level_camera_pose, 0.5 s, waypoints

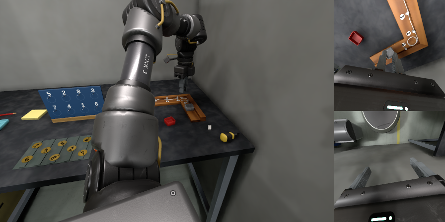R 302 132 60, 0 100 0, -35 0 94, 110. L 78 304 690, -1 100 -1, 54 1 84, 17. Camera 419, 0 53 85, 100 0 0
R575533265500600500465500594110 L519576422499600499554501584017

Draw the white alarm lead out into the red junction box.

L521583441499600500569500572013
